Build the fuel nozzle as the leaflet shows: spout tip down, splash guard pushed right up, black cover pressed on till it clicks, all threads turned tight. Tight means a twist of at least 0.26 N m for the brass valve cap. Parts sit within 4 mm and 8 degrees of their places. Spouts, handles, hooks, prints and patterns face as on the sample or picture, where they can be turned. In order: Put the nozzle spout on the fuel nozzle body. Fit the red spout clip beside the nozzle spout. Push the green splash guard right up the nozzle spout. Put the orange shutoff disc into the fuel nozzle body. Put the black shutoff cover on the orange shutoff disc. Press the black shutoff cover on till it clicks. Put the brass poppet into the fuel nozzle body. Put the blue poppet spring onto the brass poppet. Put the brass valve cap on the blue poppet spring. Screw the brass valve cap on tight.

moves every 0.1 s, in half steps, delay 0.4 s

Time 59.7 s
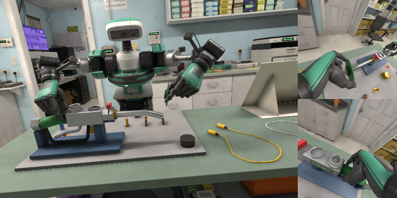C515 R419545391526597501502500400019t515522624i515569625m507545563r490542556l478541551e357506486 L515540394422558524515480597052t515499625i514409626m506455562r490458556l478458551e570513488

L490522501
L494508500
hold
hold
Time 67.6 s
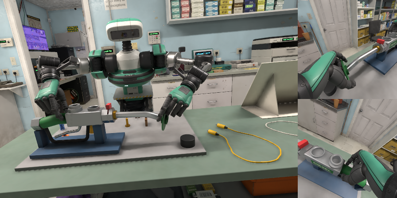C515 R419545391526597501502500400019t516522624i516568625m507545563r490543556l478541551e357506486 L506555392441581493527528592047t515496624i515411625m506457575r490460566l478461560e575519495

L500500500500500500500
hold
Lt500503500i500497500
L499500499500500497500t500509500i500491500
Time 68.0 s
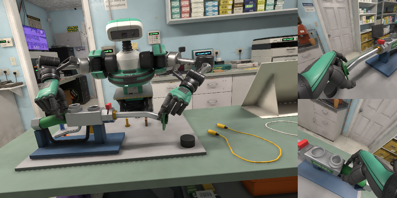C515 R419545391526597501502500400019t516522624i516568625m507545563r490543556l478541551e357506486 L506555392441579485524535591047t515496624i515411625m506457575r490460566l478461560e577520496

L497500497499498496500t500512500i500488500
L497500497499496493500
L497500497499496493500
L499500496499496490500
L499502496497494486500e499470493
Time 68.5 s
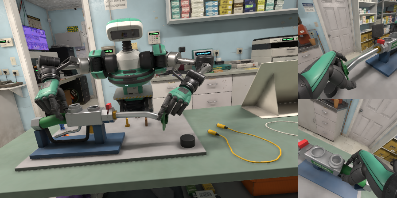C515 R419545391526597501502500400019t516522624i516568625m507545563r490543556l478541551e357506486 L505555392442580484524535591060t515505625i515402625m506457575r490460566l478461560e576519496

L500502497496492482500
L500500497495490480500
L500502497495490477500
L501502496495488474500
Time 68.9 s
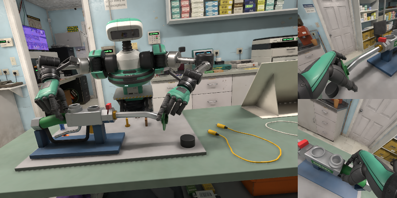C515 R419545391526597501502500400019t516522624i516568625m507545563r490543556l478541551e357506486 L505556391449584482523534591066t515508624i515398625m506457575r490460566l478461560e576515495

L503502497495488474500
L503502497495488474500
L503502497495488474500
L503502497496488476500
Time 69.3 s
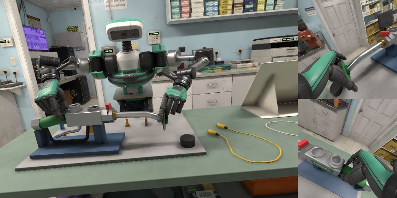C515 R419545391526597501502500400019t516522624i516568625m507545563r490543556l478541551e357506486 L506557390464590475522534591066t515508624i515398625m506457575r490460566l478461560e576510494

L503500497496490479500
L501500499496492482500
L501500499496494484500
L501500499496496490500
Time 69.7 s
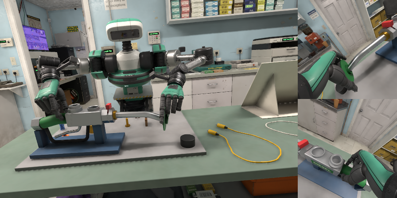C515 R419545391526597501502500400019t516522624i516568625m507545563r490543556l478541551e357506486 L508557390482594470520534592066t515508624i515398625m506457575r490460566l478461560e574510492

L500500500499498496500
hold
Rt500514497
hold
